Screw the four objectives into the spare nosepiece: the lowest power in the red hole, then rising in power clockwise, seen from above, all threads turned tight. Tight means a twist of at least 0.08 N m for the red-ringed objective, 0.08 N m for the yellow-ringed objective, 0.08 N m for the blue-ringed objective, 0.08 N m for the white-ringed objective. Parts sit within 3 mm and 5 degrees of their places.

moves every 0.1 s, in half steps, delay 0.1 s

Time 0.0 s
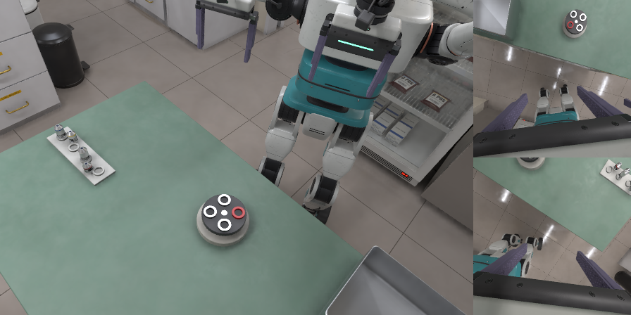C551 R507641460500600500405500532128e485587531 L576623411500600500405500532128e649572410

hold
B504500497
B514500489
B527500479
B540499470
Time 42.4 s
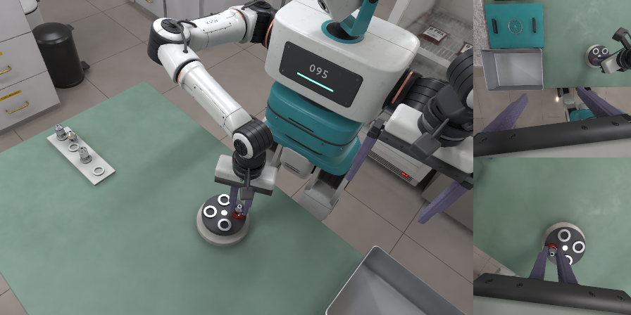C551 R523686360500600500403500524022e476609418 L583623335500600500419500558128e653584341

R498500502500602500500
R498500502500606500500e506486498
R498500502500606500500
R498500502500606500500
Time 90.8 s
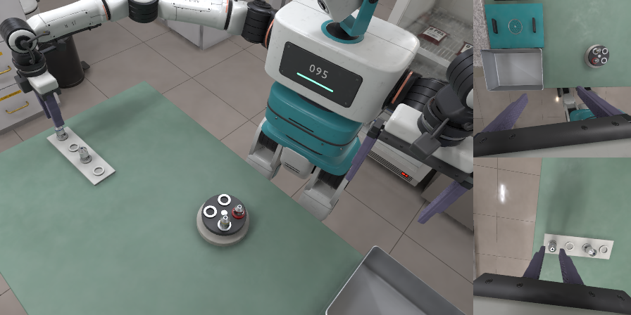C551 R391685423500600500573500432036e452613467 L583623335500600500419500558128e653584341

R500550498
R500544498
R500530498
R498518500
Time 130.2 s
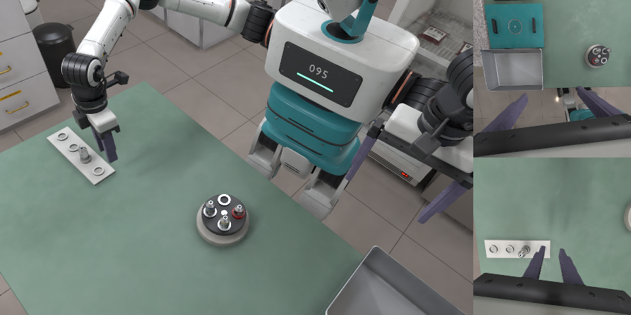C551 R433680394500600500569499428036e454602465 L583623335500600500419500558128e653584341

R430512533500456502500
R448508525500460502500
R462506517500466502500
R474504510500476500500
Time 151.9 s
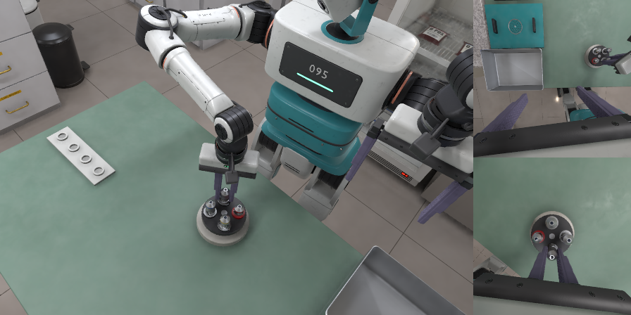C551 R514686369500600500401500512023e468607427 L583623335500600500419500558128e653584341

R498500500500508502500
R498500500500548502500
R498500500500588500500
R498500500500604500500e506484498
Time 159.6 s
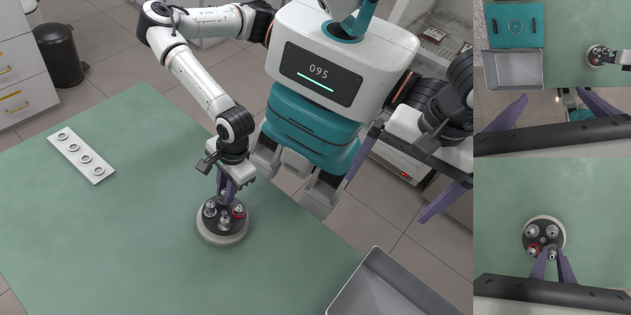C551 R514686369499600500445500584022e469604427 L583623335500600500419500558128e653584341

R498500502500608500500e504480504
R498500502500610500500
R496500502500610500500
R496500502498610500500
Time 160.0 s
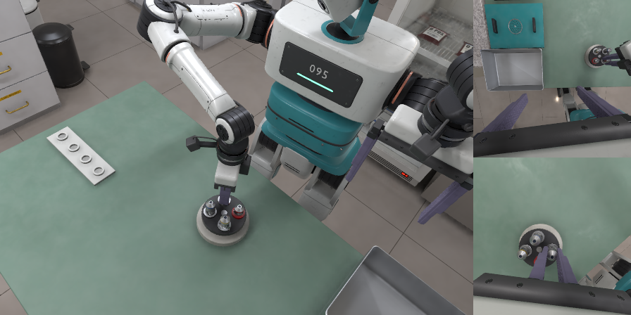C551 R514686368500600500525500597022e470601427 L583623335500600500419500558128e653584341

R498500504498610500500e506478504
R498500504500610500500
R498500504500608500500
R498500504500608500500
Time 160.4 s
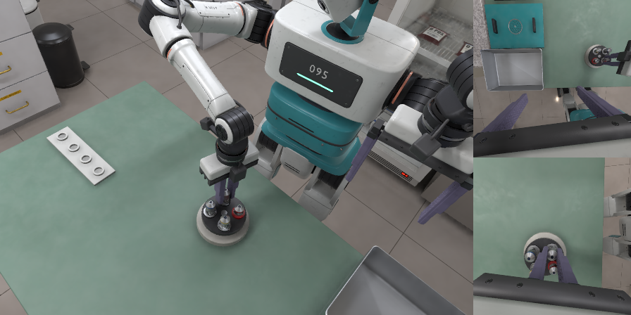C551 R514686368500600500589500546022e472597427 L583623335500600500419500558128e653584341

R498500504500610500500e510476502
R498500504500610500500
R500500504500610502500
R500500504500610502500
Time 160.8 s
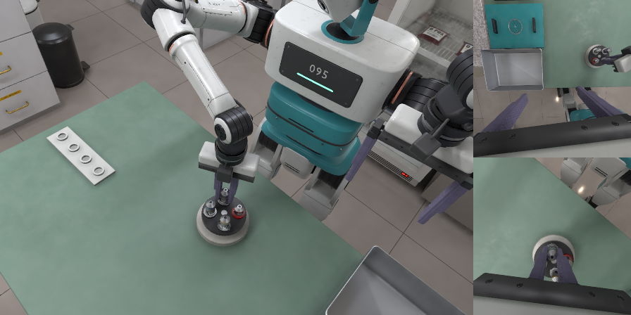C551 R514686368500600500594500465022e474593427 L583623335500600500419500558128e653584341

R500500504500608500500
R500500504500608502500e520468500
R500500504500610502500
R500500504500610500500
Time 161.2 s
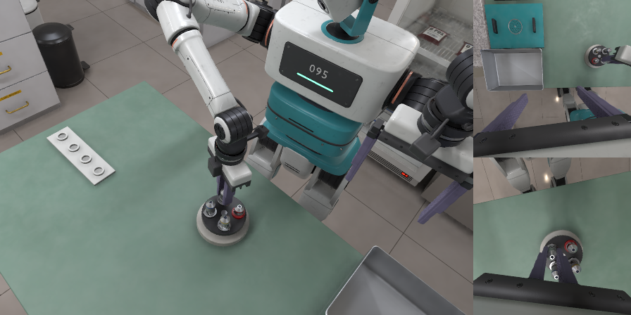C551 R513686368500600500537500407022e477587427 L583623335500600500419500558128e653584341

R500500504500608500500
R500500502500584502500
R500500502500540502500
hold
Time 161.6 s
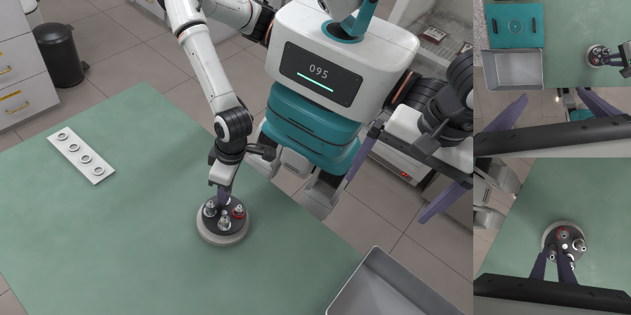C551 R513686369500600500462500407022e481582426 L583623335500600500419500558128e653584341

hold
R500500502500500500514
hold
hold
hold
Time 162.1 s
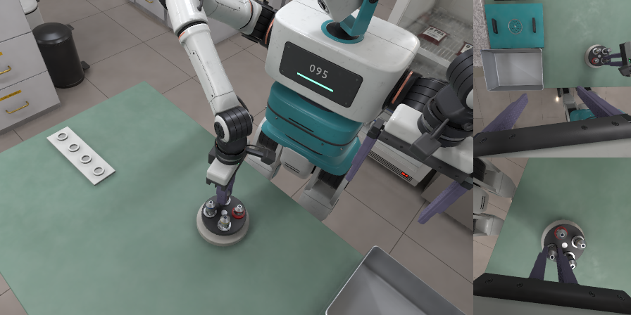C551 R513686369500600500458500409024e482582426 L583623335500600500419500558128e653584341

hold
hold
R500498500500492500500
R500498500500454500500
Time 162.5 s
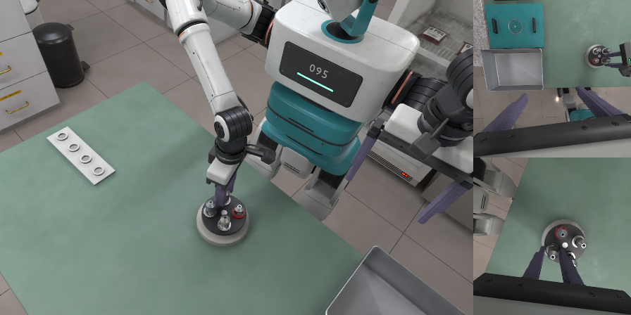C551 R513686369500600500459500409036e482582426 L583623335500600500419500558128e653584341

R502500500500414500500
R500500498500398500500
R500502500500396502500e486522500
R500502500500396500500
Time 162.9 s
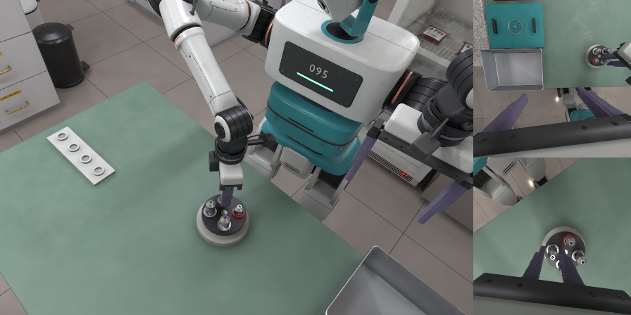C551 R513686369500600500532500405036e477587427 L583623335500600500419500558128e653584341

R500500500500394500500
R500500500500394500500
R500500500500394500500e488518500
R500500500500394500500
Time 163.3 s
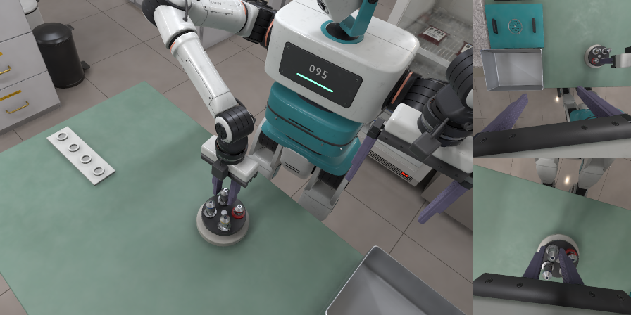C551 R514686369500600500586500449036e474592427 L583623335500600500419500558128e653584341

R500500500500396500500
R500500500500396500500
R500500500500394500500
R500500500500394500500e494516500
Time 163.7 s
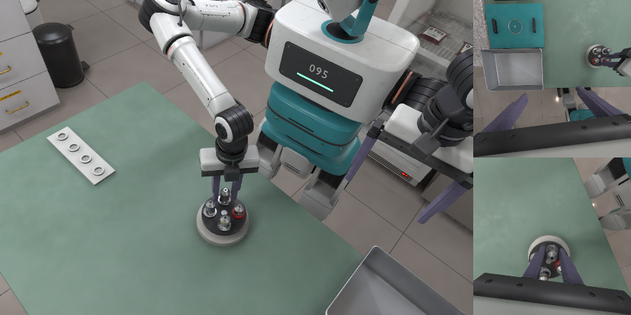C551 R513686369500600500593500538036e471597427 L583623335500600500419500558128e653584341

R500500500500396500500
R500500500500394500500
R500500500502394500500
R500500500500396500500e496512498
